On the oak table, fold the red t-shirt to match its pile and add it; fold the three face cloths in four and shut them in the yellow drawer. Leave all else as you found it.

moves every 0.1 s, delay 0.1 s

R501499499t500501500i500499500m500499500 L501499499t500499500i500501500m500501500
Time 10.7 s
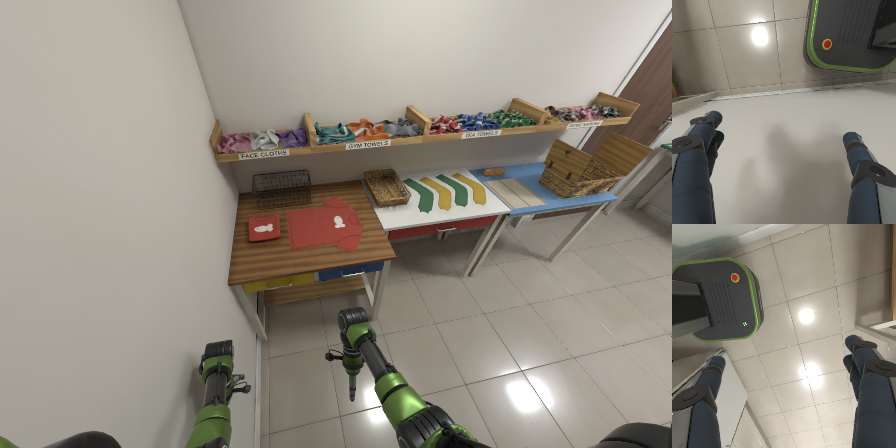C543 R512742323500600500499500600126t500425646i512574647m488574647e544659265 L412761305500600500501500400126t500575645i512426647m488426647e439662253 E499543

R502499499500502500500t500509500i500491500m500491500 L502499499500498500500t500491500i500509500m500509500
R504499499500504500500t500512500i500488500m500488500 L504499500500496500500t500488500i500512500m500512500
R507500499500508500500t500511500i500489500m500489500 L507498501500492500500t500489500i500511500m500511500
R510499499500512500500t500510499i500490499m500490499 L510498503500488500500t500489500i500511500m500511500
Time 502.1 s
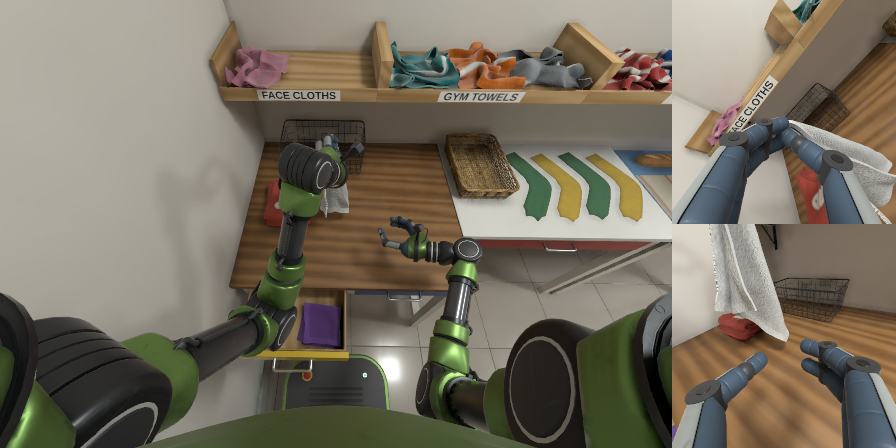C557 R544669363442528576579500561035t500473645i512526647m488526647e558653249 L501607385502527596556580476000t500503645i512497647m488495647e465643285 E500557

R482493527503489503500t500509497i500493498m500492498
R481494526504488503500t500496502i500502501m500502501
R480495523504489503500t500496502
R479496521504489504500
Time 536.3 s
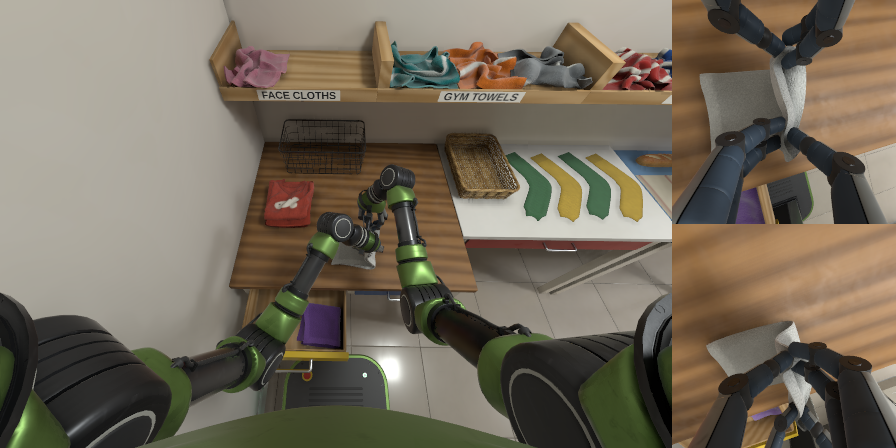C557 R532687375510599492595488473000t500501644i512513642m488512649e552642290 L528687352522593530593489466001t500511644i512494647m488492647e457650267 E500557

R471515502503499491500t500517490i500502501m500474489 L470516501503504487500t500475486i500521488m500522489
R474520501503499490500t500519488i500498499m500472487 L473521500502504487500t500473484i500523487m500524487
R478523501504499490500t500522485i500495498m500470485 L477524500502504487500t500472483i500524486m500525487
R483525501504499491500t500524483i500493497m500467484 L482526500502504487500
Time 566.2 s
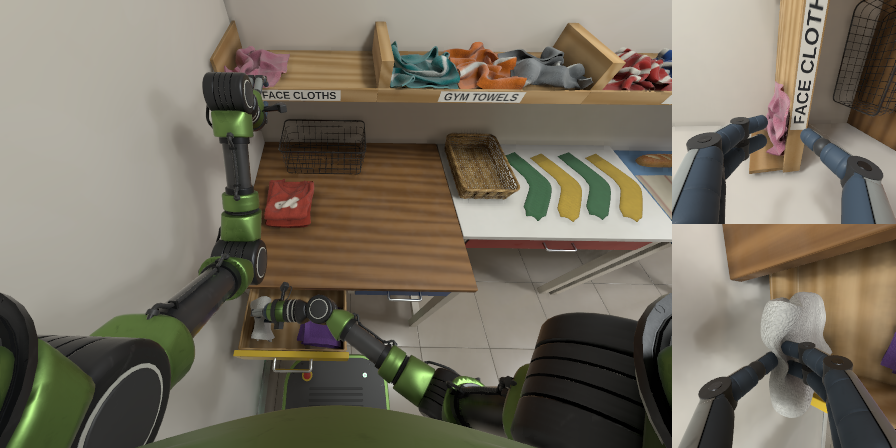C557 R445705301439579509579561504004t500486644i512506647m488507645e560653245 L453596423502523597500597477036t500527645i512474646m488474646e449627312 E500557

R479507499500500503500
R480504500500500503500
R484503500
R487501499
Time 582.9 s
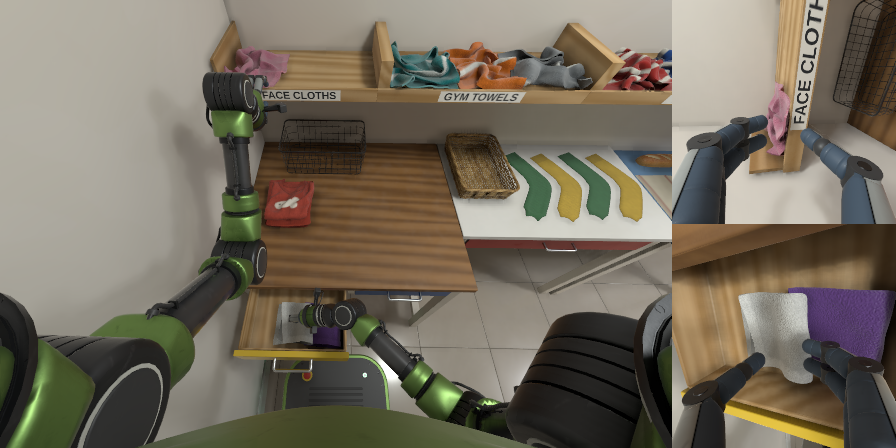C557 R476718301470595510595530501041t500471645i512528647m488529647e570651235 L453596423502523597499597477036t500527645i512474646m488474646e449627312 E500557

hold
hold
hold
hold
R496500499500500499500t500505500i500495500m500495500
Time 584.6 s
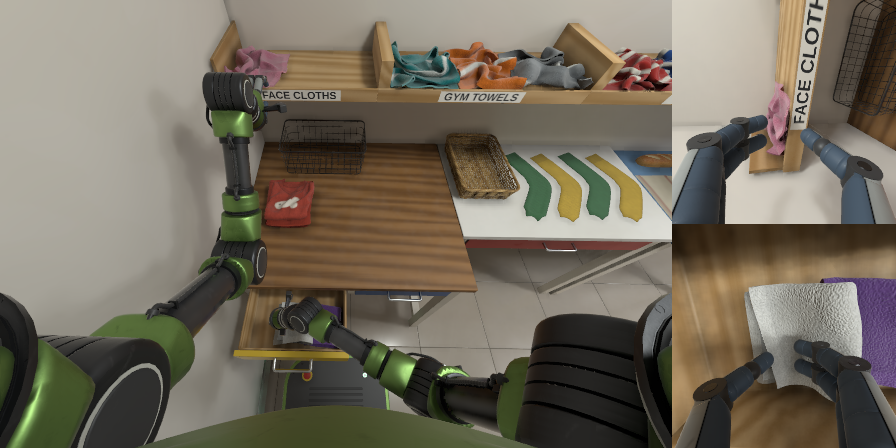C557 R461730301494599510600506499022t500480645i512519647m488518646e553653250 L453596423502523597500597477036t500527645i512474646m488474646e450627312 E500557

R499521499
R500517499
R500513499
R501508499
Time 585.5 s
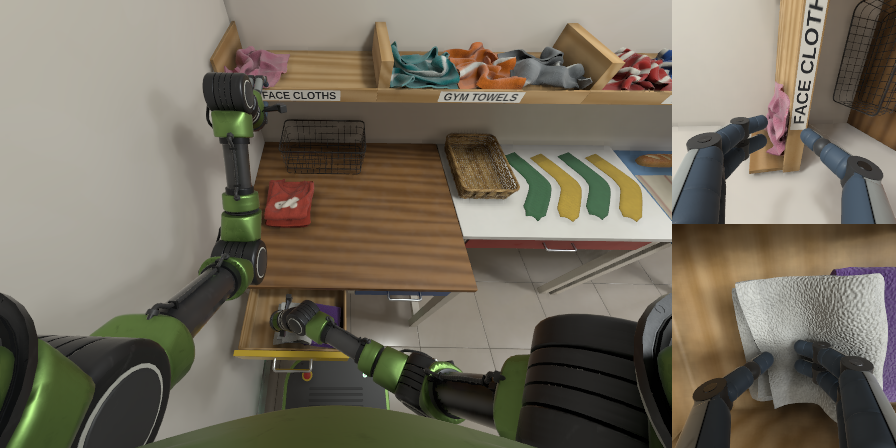C557 R460738301496599510600505498022t500480645i512519646m488518646e548652253 L453596423502523597499597477036t500527645i512474646m488474646e449627312 E500557

R492503499i500499501m500502502
R489503499i500499501
R487503499500500501500
R486503499500499502500
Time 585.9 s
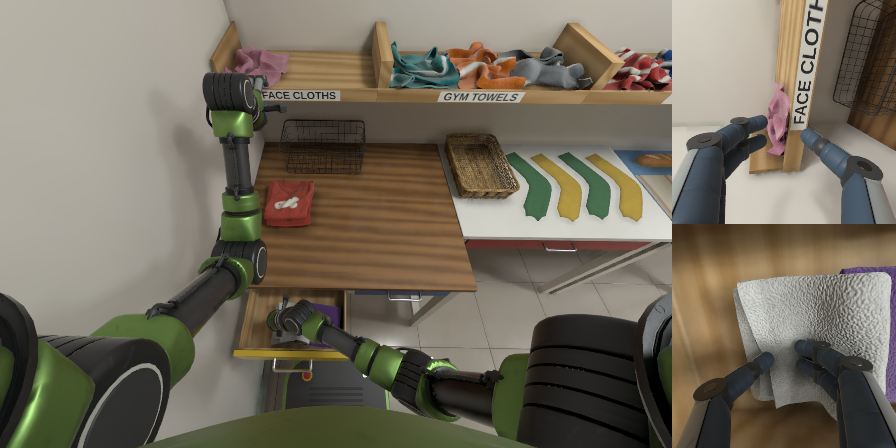C557 R457738301496599510600504498022t500481645i512520647m488520647e546652254 L453596423502523597499597477036t500527645i512474646m488474646e449627312 E500557

R485503499t500499501m500500501
R484503499
R484504499t500498501i500498500
R484503500500500502500
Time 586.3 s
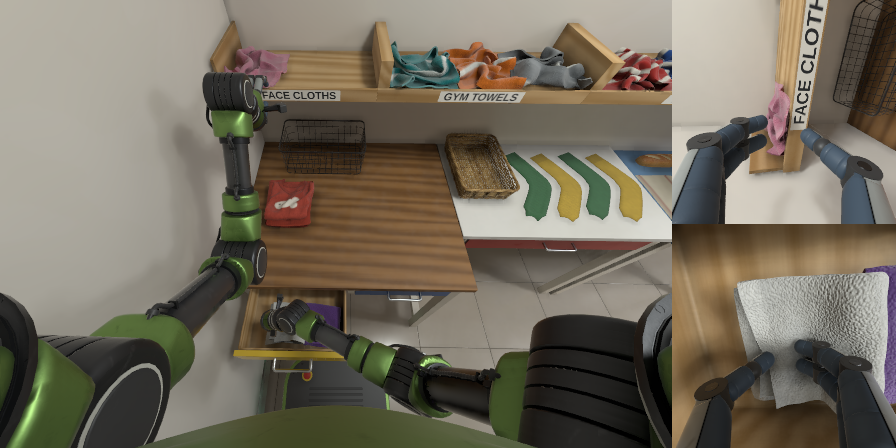C557 R452737301495599510600506499022t500481645i512520647m488520647e543651256 L453596423502523597499597477036t500527645i512474646m488474646e449627312 E500557

R485504500m500499501
R487504499
R489504499
R492504499
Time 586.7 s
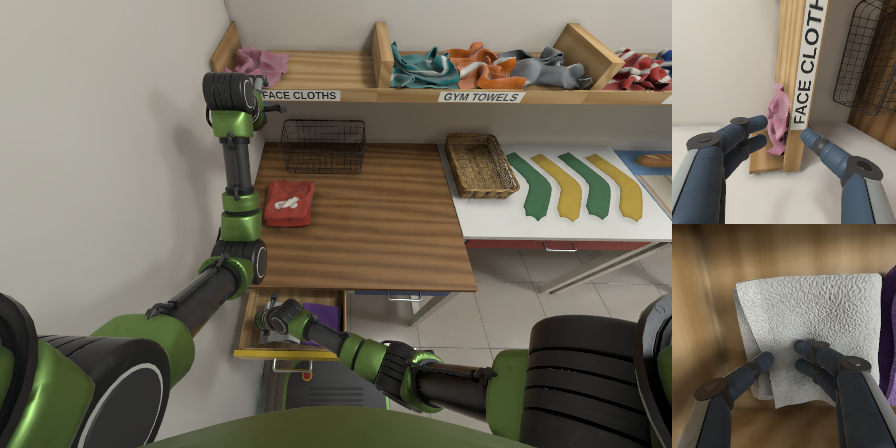C557 R446737302493599510600507499022t500480646i512519647m488519647e538650258 L453596423502523597499597477036t500527645i512474646m488474646e449627312 E500557

hold
hold
Rt500498501
R501504499501500501500t500498500
hold
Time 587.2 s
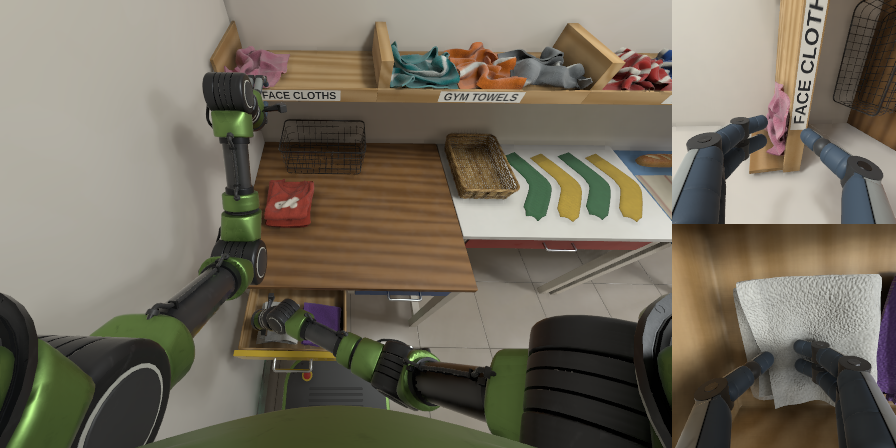C557 R445737302493599510600507499022t500480646i512519647m488519647e536650259 L453596423502523597499597477036t500527645i512474646m488474646e449627312 E500557

Rt500498500
R501503498500500501500 Lt500496500i500504500m500503500
R501497498m500501500 Lt500496499i500502500m500502500
R501489499 Lt500488496i500509498m500509498
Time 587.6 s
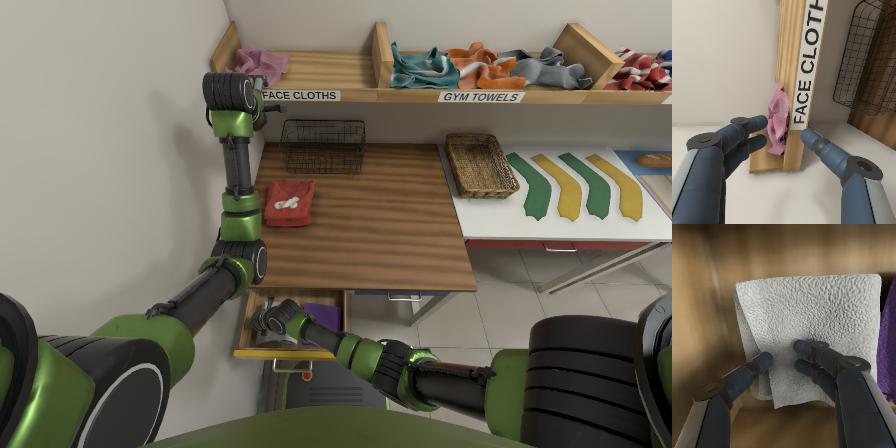C557 R445737302493599510600507499022t500479645i512518647m488518647e536650258 L453596423502523597499597477035t500526645i512474646m488474646e449627312 E500557

R502477499i500500499 Lt500497500i500502500m500501500
R504466499 Lt500491497i500508498m500507498
R509457499501500501500t500501500i500501500 Lt500504502i500498501m500498501
R513453499503500501500 Lm500499501
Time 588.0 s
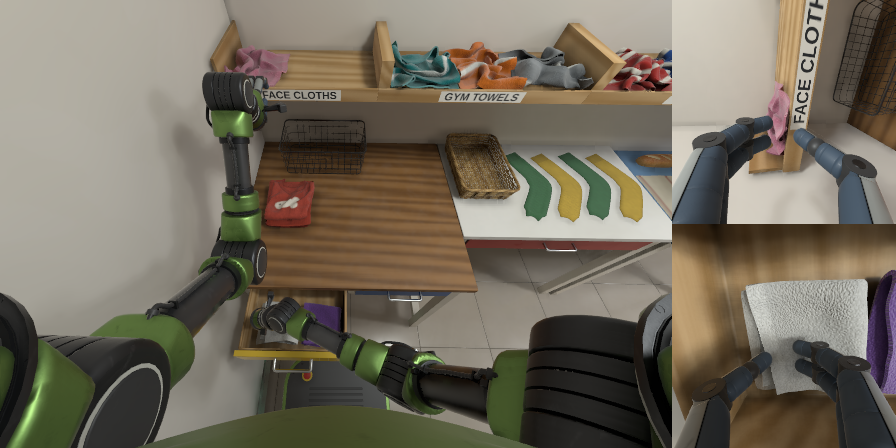C557 R445731301492599510600508499023t500478646i512518646m488519647e540651256 L453596423503523597500597477022t500519644i512480646m488479645e450627312 E500557

R518452500503500501500 Lt500506502
R522453501504500501500t500501500
R525457503506499501500
R527461504508497500500
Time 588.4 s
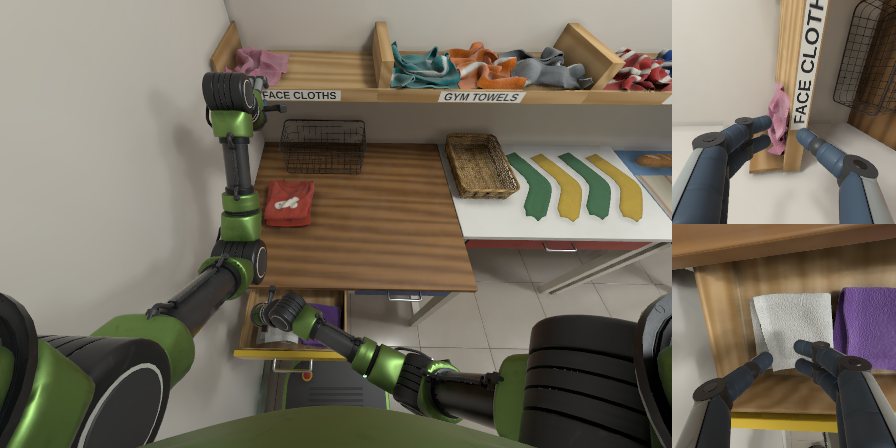C557 R451714302491599514600510499023t500479646i512519647m488519647e549652252 L453596423503523597500597477027t500522645i512478646m488478646e450627312 E500557

R530466507510495499500
R533469511512494499500
R537471516514494499500
R539473519515494499500
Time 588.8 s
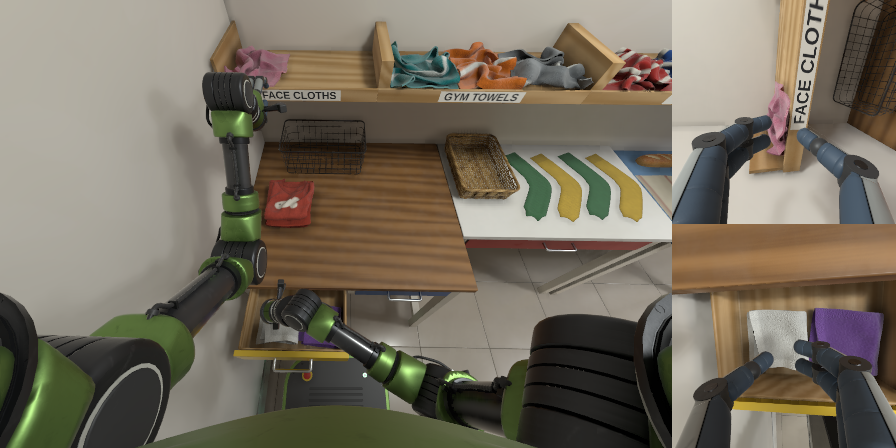C557 R461701304490597524599509505022t500480646i512519647m488519647e558653247 L453596423503523597500597477027t500523645i512478646m488478646e450627312 E500557

R541475521515494499500
R542477523514494499500
R543478523514494499500 L500499500
R543480523514494500500 L500500502499500500500
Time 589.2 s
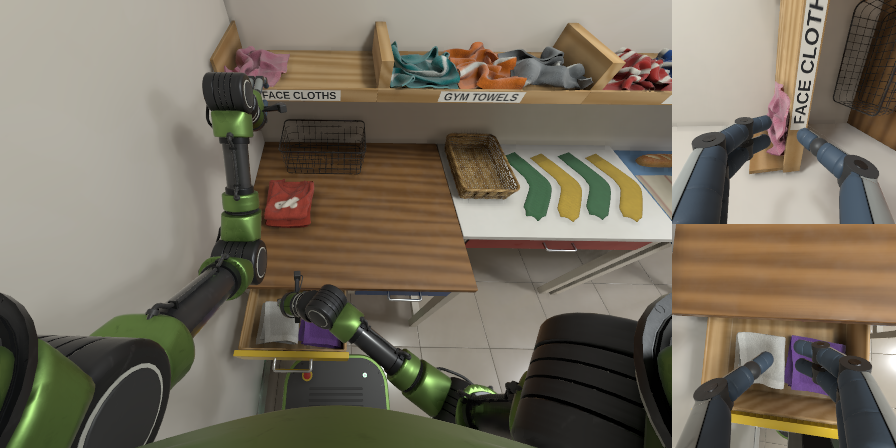C557 R475692312488591540599507514022t500480646i512519647m488519647e567652240 L453596423503523597499597477027t500523645i512478646m488478646e449627312 E500557

R542481522515494501500 L499500505497500500500
R542482521515494502500 L499500506496500500500
R542483521515494502500 L498500508496500500500
R543484522515494503500 L498500509496500500500
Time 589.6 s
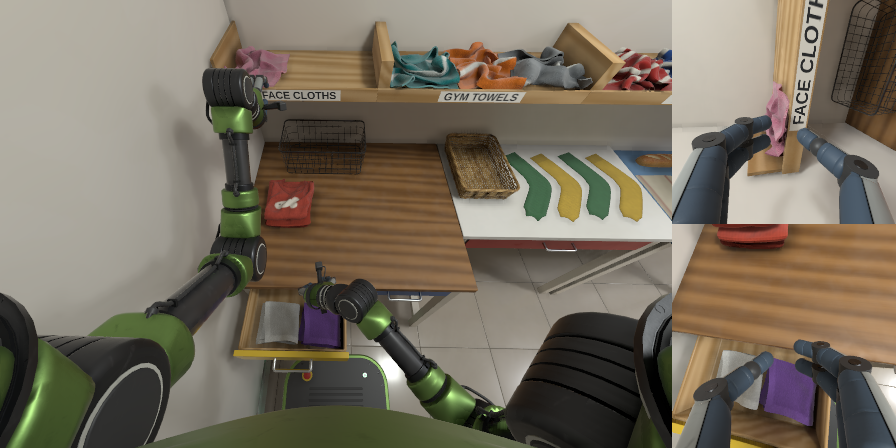C557 R490685321483583554597505523022t500480646i512519647m488519647e572650230 L453597425503526597499597474027t500523645i512478646m488478646e449626314 E500557

R543486522515493503500 L498500510496500500500
R543486523515493503500 L498500510495500500500
R543487523514493503500 L498500510495500500500
R543488524514494503500 L498501510495500500500
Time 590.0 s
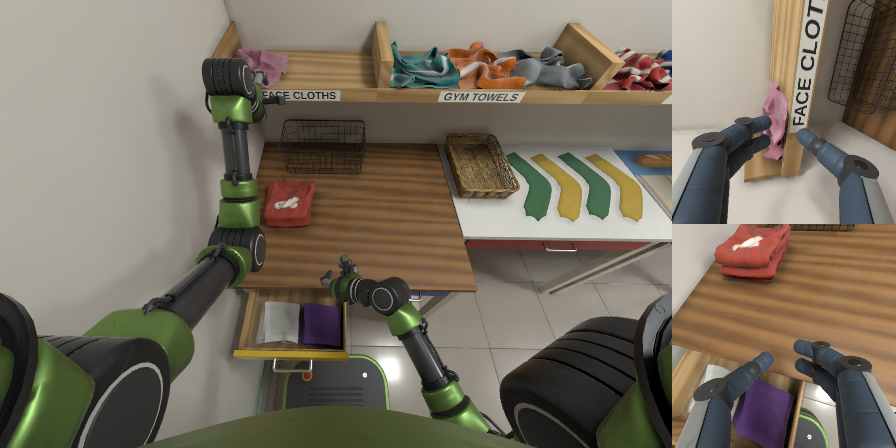C557 R505680329475571565595504532022t500480646i512519647m488519647e570648219 L452597429503531595499595469027t500523645i512478646m488478646e449622318 E500557

R543489524515494503500 L498501510495500500500
R543490524515494503500 L498500510495500500500
R543491525514493504500 L498500510495500500500
R543491526513493504500 L498500510496500500500
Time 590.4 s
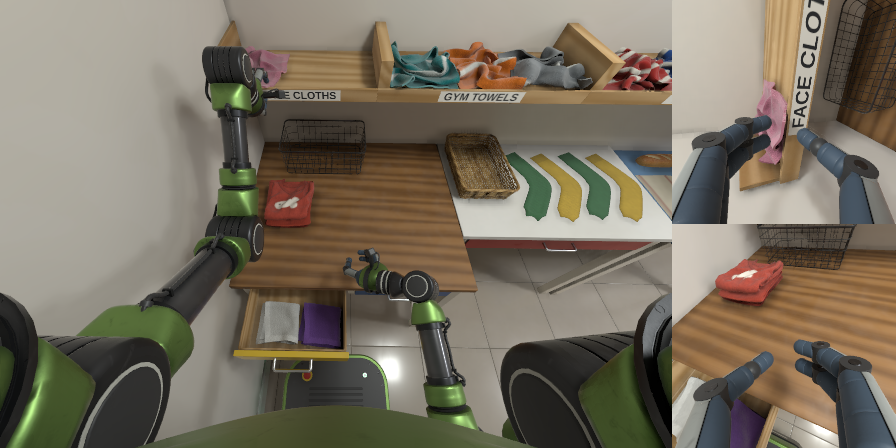C557 R520676338467558574592502540022t500480646i512519647m488519647e559648217 L451598433503537593499593463027t500523645i512478646m488478646e449617322 E500557

R543492527512493505500 L498501510496500500500
R542493527512493506500 L498500510495500500500
R540494526511493506500 L498500509495500500500
R536495524510494505500 L498499508496500500500
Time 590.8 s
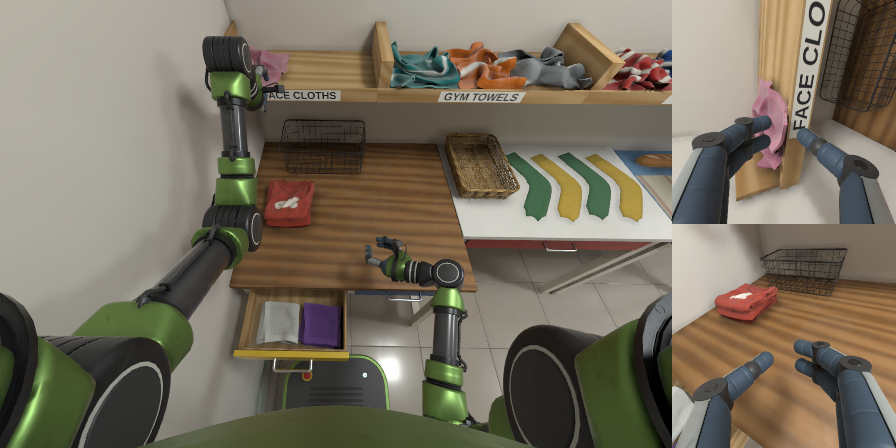C557 R535673347457544579588501548022t500480646i512519647m488519647e552651228 L451598437503542591499591458027t500523645i512478646m488478646e448612325 E500557

R529496519508495504500 L498500506497500501500
R521497514506497503500 L498499504
R512498508 L499499501499500500500
hold
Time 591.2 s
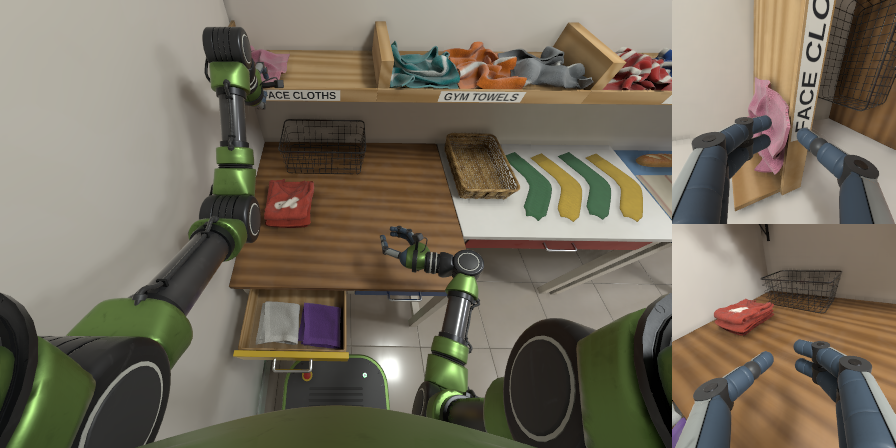C557 R546671355449533580584500554022t500480646i512519647m488519647e554653240 L450599439502546589499589454027t500523645i512478646m488478646e448608328 E500557

hold
R500500499500500500500
hold
hold
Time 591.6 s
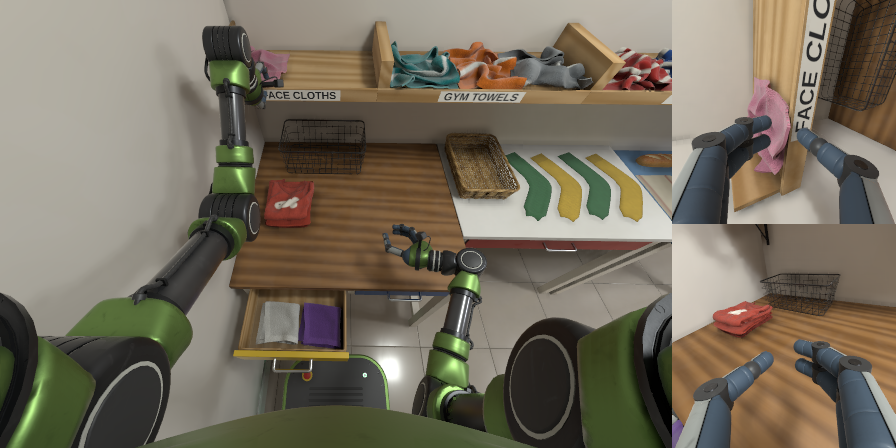C557 R547671356448531580584500554022t500480646i512519647m488519647e555653242 L450599440503546589499589454027t500523645i512478646m488478646e448608328 E500557

R500499499 L500500500
L500501502
L500503503
L501503505
L501503507
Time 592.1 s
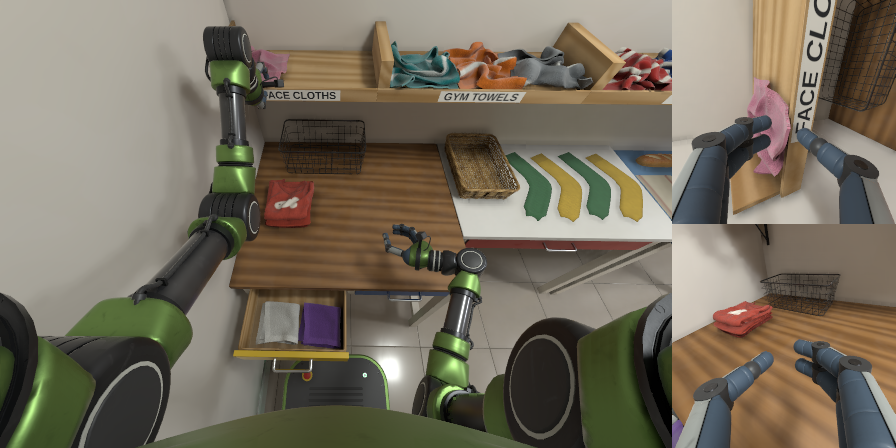C557 R547671356448531580584500554022t500480646i512519647m488519647e555653242 L450599440502546589499589454027t500523645i512478646m488478646e448607328 E500557

L501501508
L500501508
L500500507
L500500506
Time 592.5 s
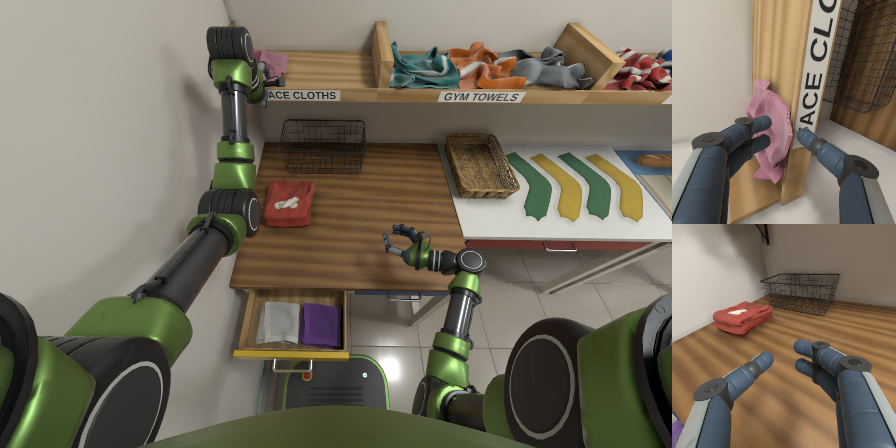C557 R547671356448531580584500554022t500480646i512519647m488519647e555653242 L450600444502546589499589454027t500523645i512478646m488478646e448605329 E500557

L500499504
L500499502
hold
hold
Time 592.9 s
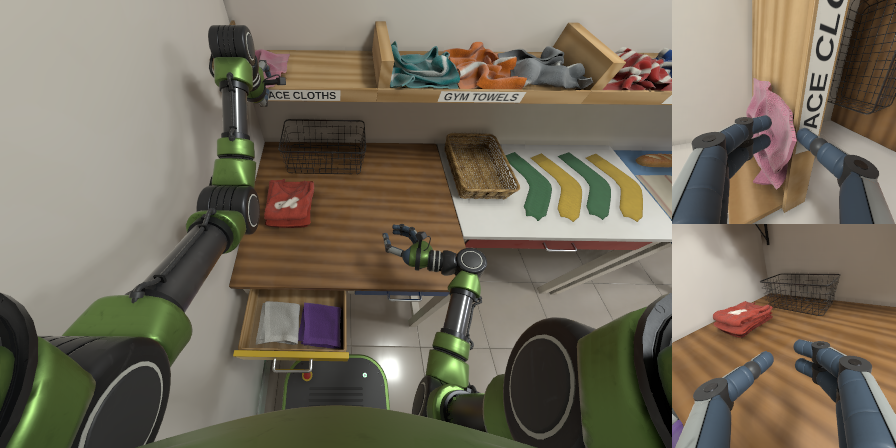C557 R547671356448531580584500554022t500480646i512519647m488519647e555653242 L450601446502546589499589454027t500523645i512478646m488478646e448604330 E500557

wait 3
L499499498
hold
hold
Lt500496500i500505500m500504500
hold
Lt500496500m500504500
Lt500496500i500505500m500504500
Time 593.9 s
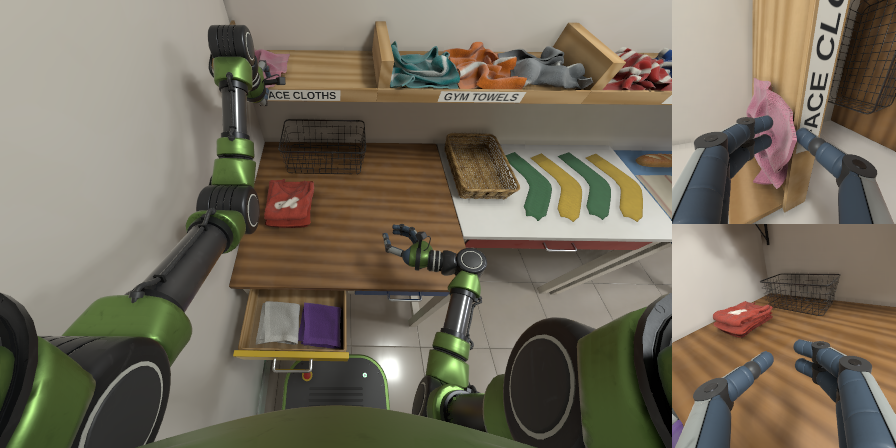C557 R547671356448531580584500554022t500480646i512519647m488519647e555653242 L450600446502546589499589454022t500520645i512481646m488481646e448604330 E500557

Lt500496500i500505500m500504500
Lt500496500m500504500
Lt500496500i500505500m500504500
Lt500496500i500505500m500504500
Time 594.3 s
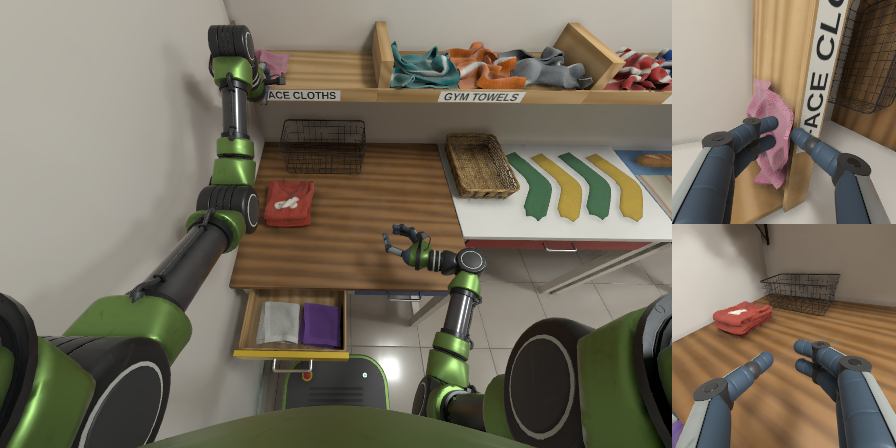C557 R547671356448531580584500554022t500480646i512519647m488519647e555653242 L450600446502546589499589454013t500516645i512486646m488485646e448604330 E500557

Lt500496500i500505500m500504500
Lt500495500i500505500m500505500
Lt500495500i500505500m500505500
Lt500494500i500505500m500505500
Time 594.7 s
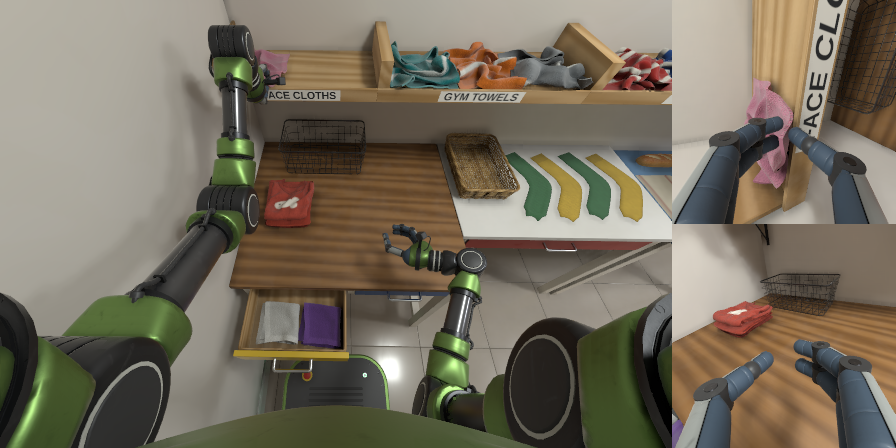C557 R547671356448531580584500554022t500480646i512519647m488519647e555653242 L450600445502547588499589453006t500513646i512491647m488489646e448604330 E500557

Lt500493499i500505500m500505500
Lt500492499i500505500m500505500
Lt500491499i500506500m500505500
Lt500495498m500506499
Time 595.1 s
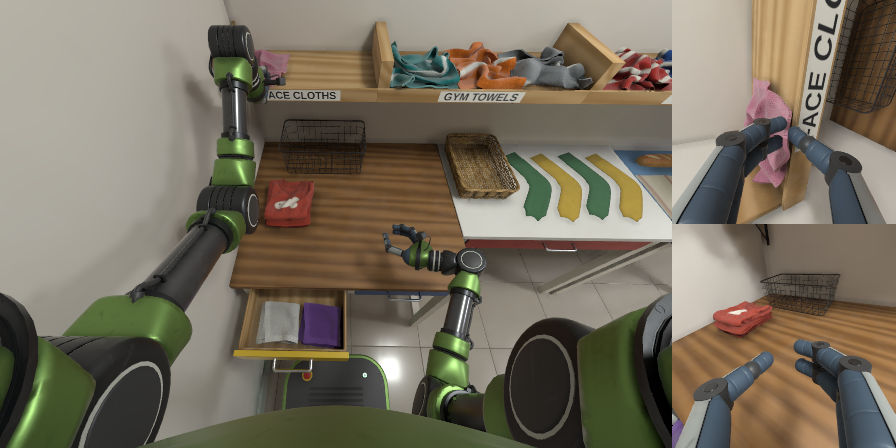C557 R547671356448531580584500554022t500480646i512519647m488519647e555653242 L450601445502547588499588453001t500512647i512495648m488493647e448604331 E500557

Lt500489495i500508496m500507497
Lt500476488i500518491m500516492
Lt500466480i500525485m500523487
Lt500463477i500527483m500525485
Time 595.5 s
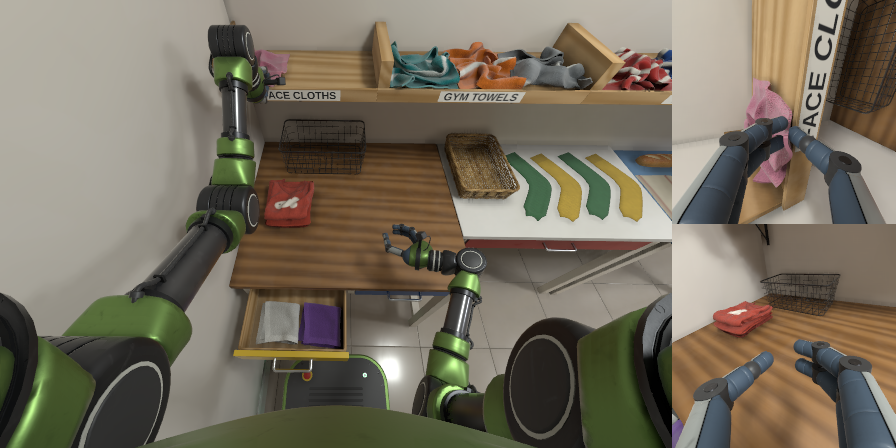C557 R547671356448531580584500554022t500480646i512519647m488519647e555653242 L450601445502547588499588453000t500512647i512496648m488496647e448604331 E500557

Li500525485
Lt500469480i500518489
Li500518489
hold
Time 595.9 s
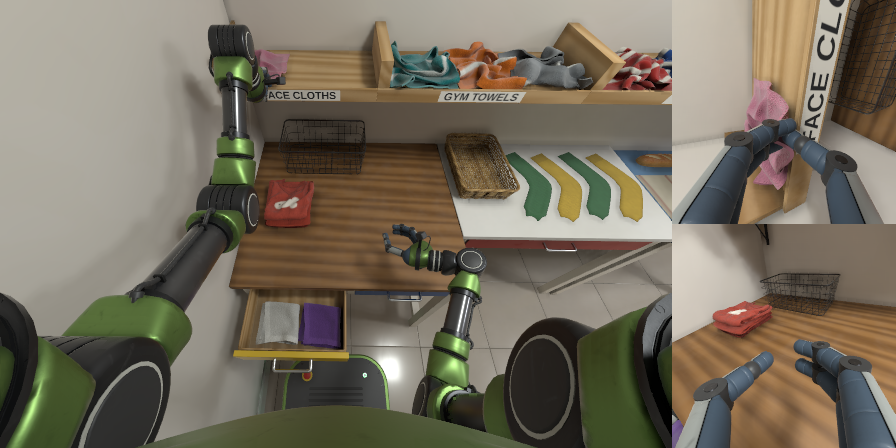C557 R547671356448532580584500554022t500480646i512519647m488519647e555653242 L450600446502546589499589454000t500506645i512504644m488495647e448603330 E500557

L500498498
hold
hold
hold
hold
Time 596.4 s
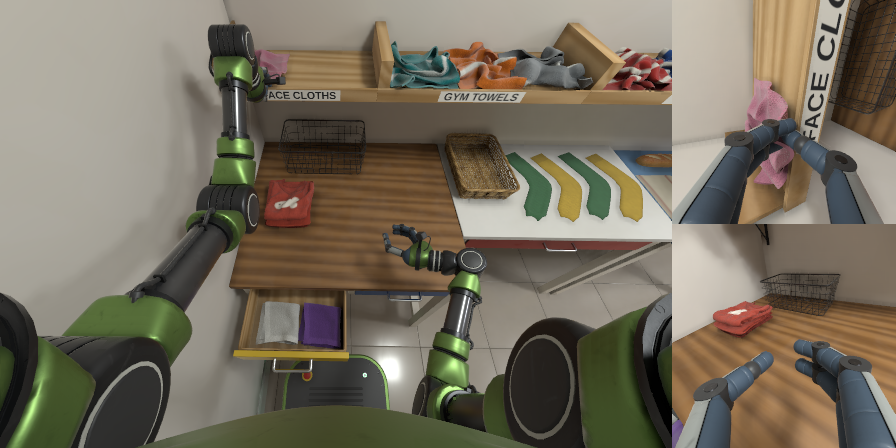C557 R547671356448531580584500554022t500480646i512519647m488519647e555653242 L450600446503546589499589454000t500506645i512504644m488495647e448604330 E500557

L499498498
hold
hold
L500499499
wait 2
L501494499502500500500
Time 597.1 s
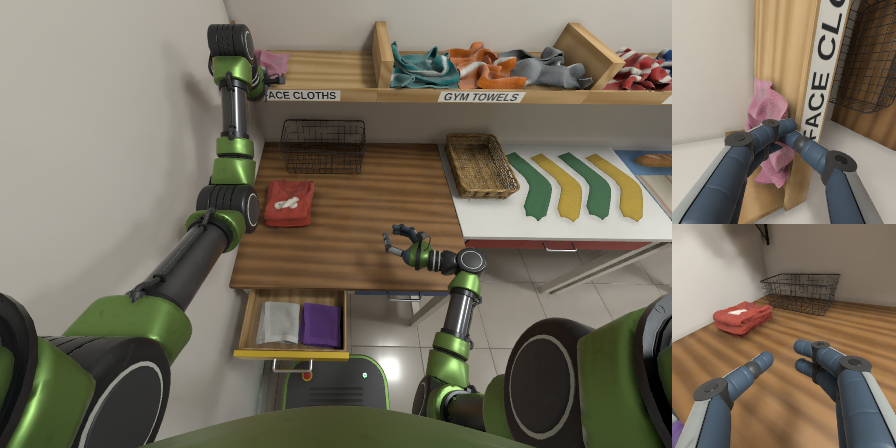C557 R547671356448531580584500554022t500480646i512519647m488519647e555653242 L450600446503546589499589454000t500506645i512504644m488495647e448603330 E500557

L503488499504500500500
L506480499507500500500
L509475499509500500500
L512470498509500499500
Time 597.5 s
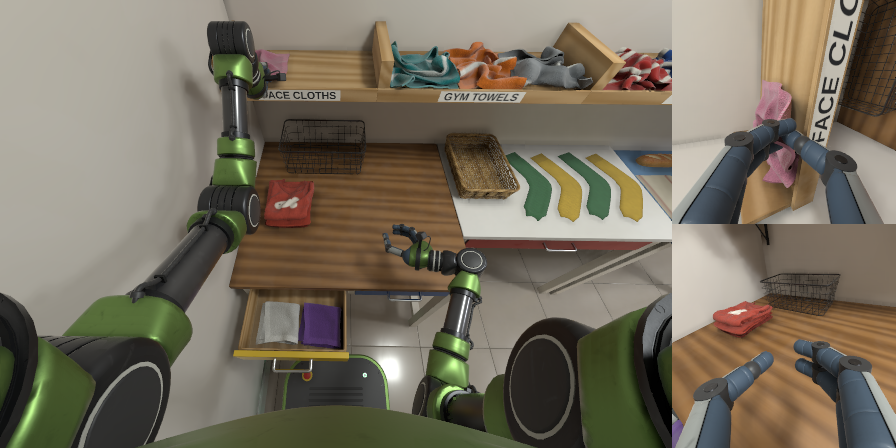C557 R547671356448531580584500554022t500480646i512519647m488519647e555653242 L451596446503542591499591458000t500505645i512504644m488495647e448604330 E500557

L515467498509499498500
L518465498508499497500
L521466498508499497500
L522467498507499497500t500471481
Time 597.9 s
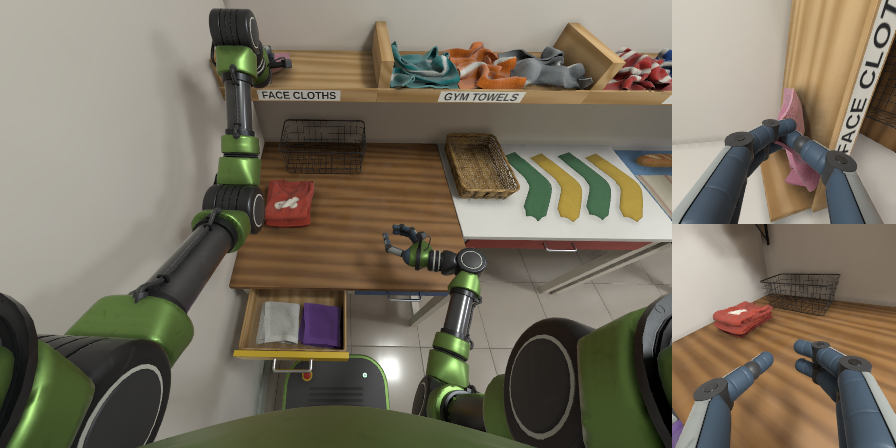C557 R547671356448531580584500554022t500480646i512519647m488519647e555653242 L457584446502532595502595468000t500505645i512504644m488495647e451603330 E500557

L523467498507499497500
L523467498506499496500
L523467498505500496500
L524469497504500496500
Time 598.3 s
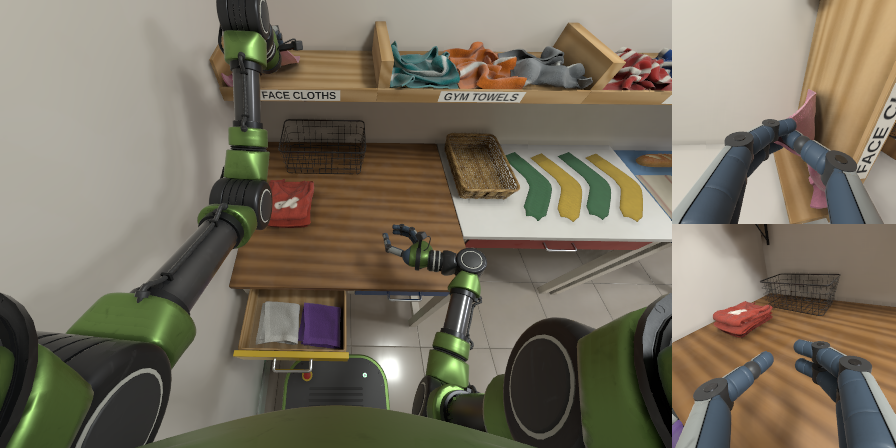C557 R547671356448531580584500554022t500480646i512519647m488519647e555653242 L465573446502524597506597476000t500505645i512504644m488495647e455600332 E500557

L523468497504499495500
L524469496504499495500
L525469496504499495500
L526470496504500496500
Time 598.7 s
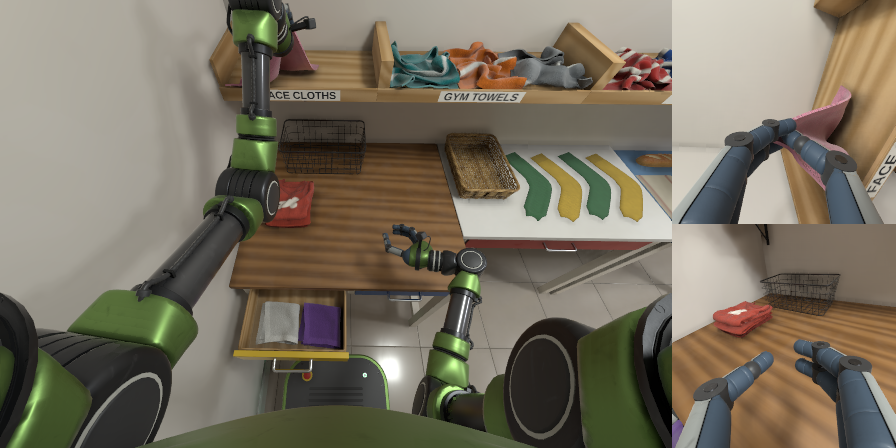C557 R547671356448531580584500554022t500480646i512519647m488519647e555653242 L473562445503520598512597480000t500505645i512504644m488495647e460595333 E500557

L526471496504500496500
L525473496503499496500
L523476495503499496500
L518479496503499497500
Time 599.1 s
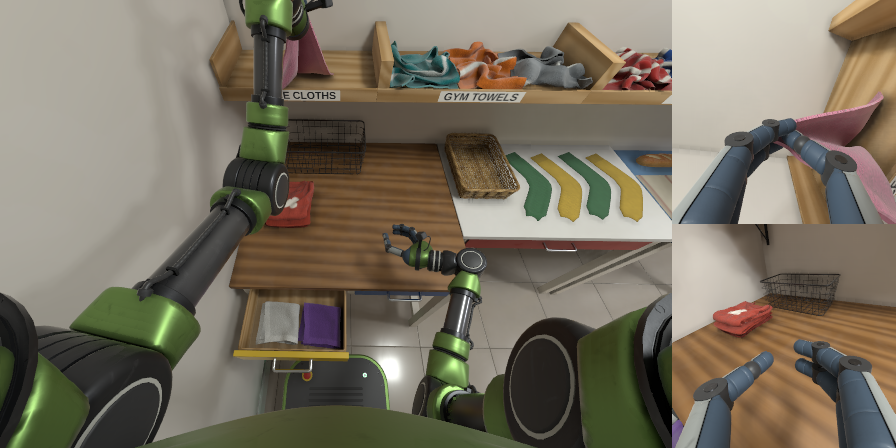C557 R547671356448531580584500554022t500480646i512519647m488519647e555653242 L483552444503516599517597484000t500505645i512504644m488495647e465590334 E500557

L514485496502500497500
hold
L503496498
hold
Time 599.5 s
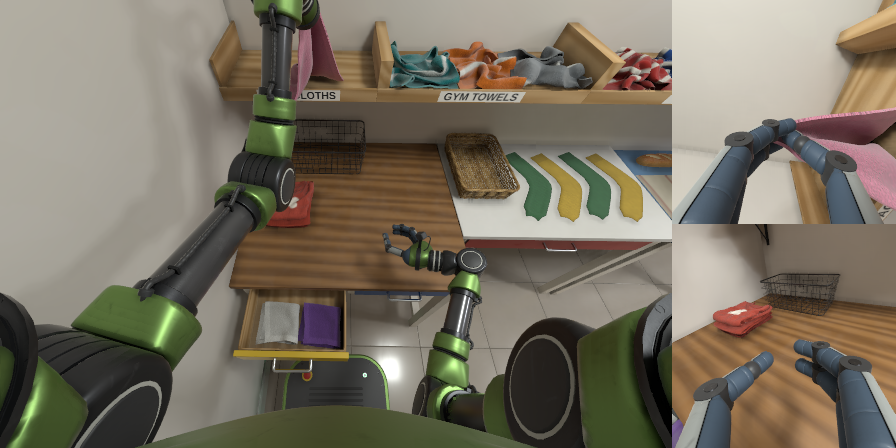C558 R542675351447531579583500555022t500480646i512519647m488519647e551657238 L481552438502513599520597487000t500505645i512504644m488495647e463592329 E500557

hold
hold
hold
hold
